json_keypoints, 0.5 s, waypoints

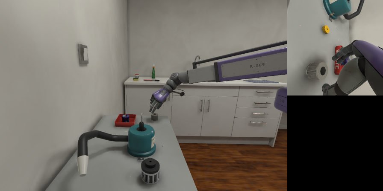R 658 -261 74, 42 -19 -89, 40 92 0, 61, tips 15 9 122, 24 84 123, 6 86 123, -9 31 78, -18 32 70. Base. Camera 549 565 361, 21 -95 -23, -98 -22 1
{"arm": {"points": [606.8, -238.7, 180.4, 641.6, -298.0, 74.1, 673.7, -224.1, 74.0], "thumb": [15.1, 9.2, 122.1], "index": [23.5, 83.7, 122.8], "middle": [6.4, 85.8, 123.3], "ring": [-9.0, 31.3, 78.5], "little": [-18.5, 32.2, 70.4]}, "base": [0.0, 0.0, 0.000]}

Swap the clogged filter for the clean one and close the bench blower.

{"arm": {"points": [608.6, -238.3, 144.4, 645.2, -293.6, 38.1, 674.0, -227.5, 38.0], "thumb": [15.1, 12.5, 122.1], "index": [23.6, 81.2, 122.7], "middle": [6.4, 80.0, 123.3], "ring": [-9.1, 31.2, 78.1], "little": [-18.0, 32.4, 71.0]}, "base": [0.1, 0.0, 0.000]}
